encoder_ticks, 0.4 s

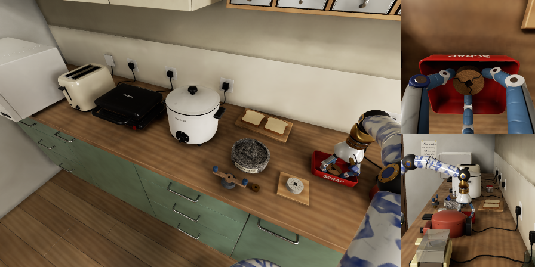R joints 15 50 14 60 -12 71 -66, 651 -85 23, 0 0 -100, 44 90 0, 57, tips 0 -36 146, 32 19 146, -31 18 146. Torso joints 499. Base. Camera 13 190 628, 64 35 -69, 48 -88 0
2222,2622,2212,2730,1912,2856,1299,57,0,-36,146,32,19,146,-31,18,146,499,0,0,2048

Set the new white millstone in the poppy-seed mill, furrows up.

2226,2587,2232,2682,1908,2938,1226,68,0,-41,146,37,20,146,-37,21,146,499,0,0,2048
